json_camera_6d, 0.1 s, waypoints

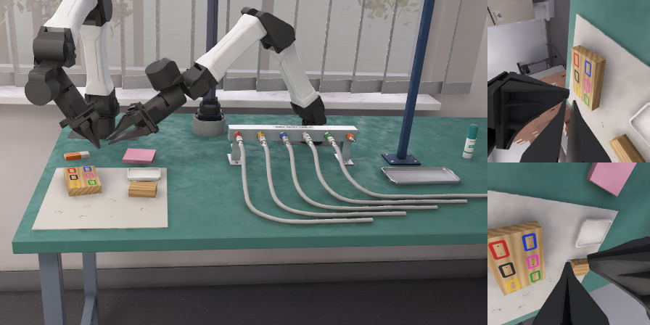R -347 -43 1347, 52 81 28, 72 -59 37, 0. L -317 -54 1363, -72 60 -35, 52 80 29, 8. Camera 597, 6 -92 -40
{"right": {"position": [-0.347, -0.043, 1.347], "rotation": [-0.461, -0.013, 0.887, 0.720, -0.590, 0.365], "gripper": 0.000}, "left": {"position": [-0.317, -0.054, 1.363], "rotation": [-0.452, -0.029, 0.892, 0.524, 0.800, 0.292], "gripper": 0.008}}

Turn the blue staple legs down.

{"right": {"position": [-0.340, -0.044, 1.348], "rotation": [-0.458, -0.007, 0.889, 0.719, -0.591, 0.366], "gripper": 0.000}, "left": {"position": [-0.317, -0.054, 1.364], "rotation": [-0.447, -0.028, 0.894, 0.538, 0.790, 0.294], "gripper": 0.008}}
